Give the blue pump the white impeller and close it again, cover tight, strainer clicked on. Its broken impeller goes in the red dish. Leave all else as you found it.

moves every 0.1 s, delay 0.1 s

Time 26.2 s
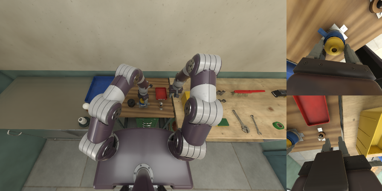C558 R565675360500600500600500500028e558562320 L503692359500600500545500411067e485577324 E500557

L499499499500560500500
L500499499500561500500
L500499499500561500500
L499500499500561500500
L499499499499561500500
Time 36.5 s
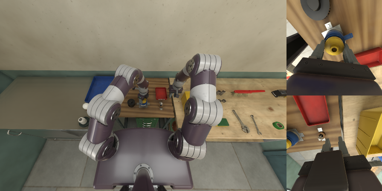C558 R565675360500600500600500500028e558562320 L503691359500600500559500581058e485577323 E500557

L500499499500465500500
L500499499501453500500
L500498500501447500500
L500498500500445500500
L500498500501444500500
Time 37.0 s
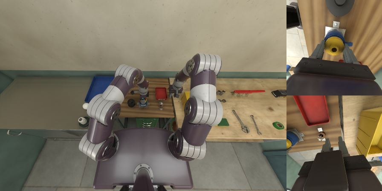C558 R565675360500600500600500500028e559562320 L503691359500600500498500600058e485577323 E500557

L500498500501445500500
L500498500501444501500
L500498500501444501500
L499498500501444501500
Re500501500 L499498500501444501500e501498503
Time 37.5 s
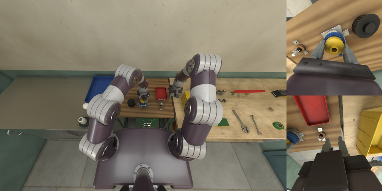C558 R565675360500600500600500500028e559562320 L503691359500600499414501551058e485577323 E500557

L499498500501444501500
L499498500501444501500
L499498500500445501500
L499498500500445501500
L499497499500444501500
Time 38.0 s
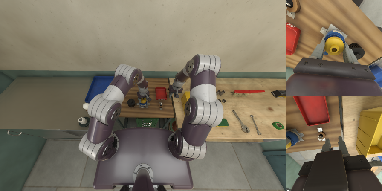C558 R565676360500600500600500500028e559563320 L503692359501600500411501454058e485577324 E500557

L499497499500444501500
L499497499500445501500
L499497499499445501500
L499497499499444501500
L499497499499444500500
